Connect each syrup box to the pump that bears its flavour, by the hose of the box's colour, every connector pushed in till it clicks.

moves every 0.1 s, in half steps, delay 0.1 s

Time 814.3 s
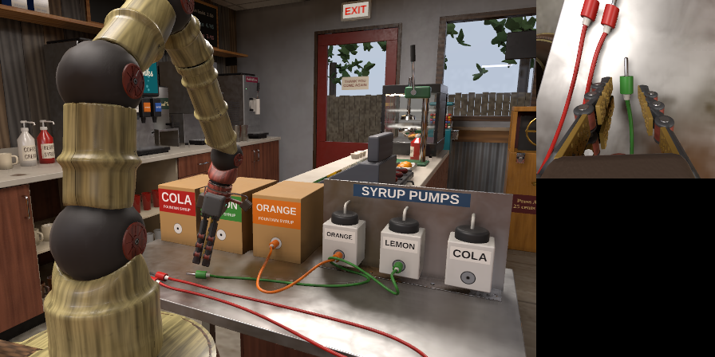C510 R454599507475597502510500600032e451456436

hold
hold
hold
hold
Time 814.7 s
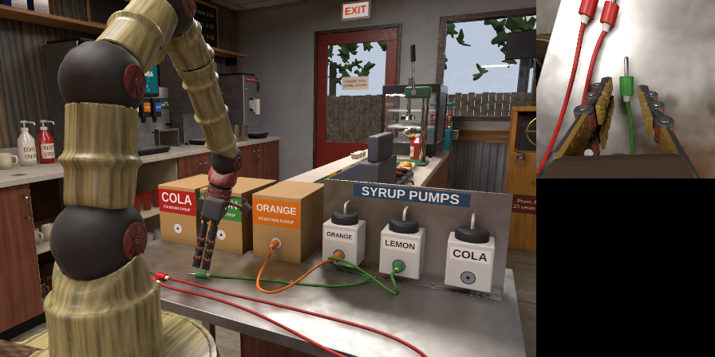C510 R453601507475597502509500600032e451457438

hold
R503498499
R504498500
hold
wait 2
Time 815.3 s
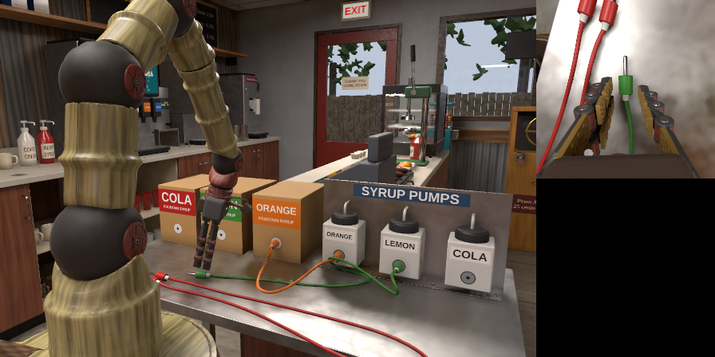C510 R454602508475597502510500600032e451457438

R506510496502502501500
R509526495501504503500
R509534495
R505530498500502500500
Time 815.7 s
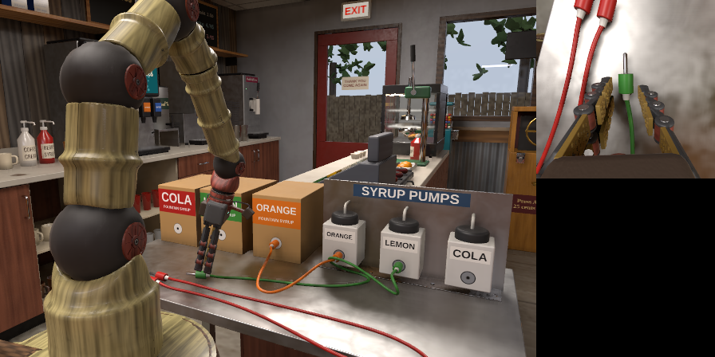C510 R455605507474597503511500599032e452458440

R502526496
R500522496
hold
R501502498
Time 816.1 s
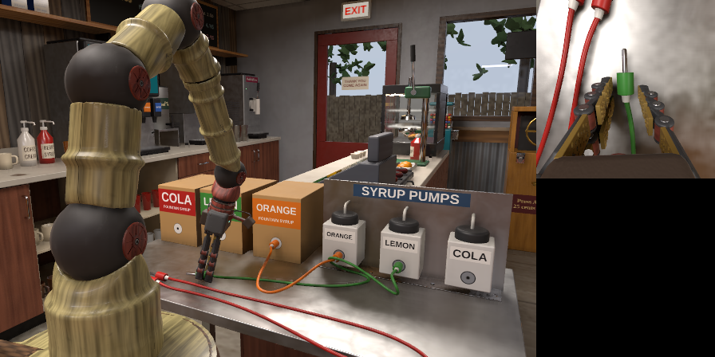C510 R455610507475597503512500599032e454461443

R501502498502500501467
hold
hold
R501502498500500500500
